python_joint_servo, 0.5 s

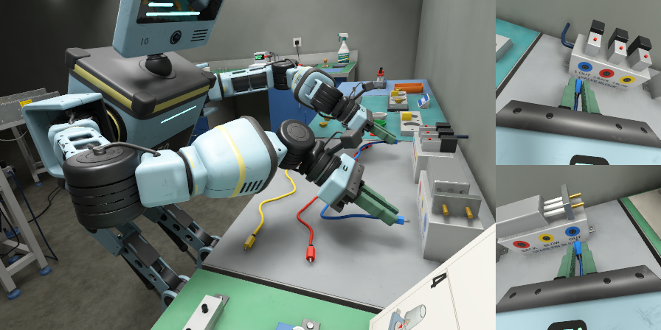R joints 123 37 -94 93 -143 62 74, 731 -203 61, 83 -4 -56, -5 -100 1, 13. L joints 128 33 -100 91 -141 63 80, 734 178 63, 83 6 -56, 7 -100 1, 13. Torso joints 323. Base. Camera 708 -688 374, -40 82 -41, 91 39 -11
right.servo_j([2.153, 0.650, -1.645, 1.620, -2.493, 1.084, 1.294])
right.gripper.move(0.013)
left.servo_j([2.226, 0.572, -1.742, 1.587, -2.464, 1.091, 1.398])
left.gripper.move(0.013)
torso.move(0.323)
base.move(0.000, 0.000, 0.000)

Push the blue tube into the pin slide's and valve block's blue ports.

right.servo_j([2.145, 0.645, -1.643, 1.592, -2.480, 1.026, 1.248])
right.gripper.move(0.000)
left.servo_j([2.216, 0.574, -1.739, 1.550, -2.444, 1.001, 1.321])
left.gripper.move(0.000)
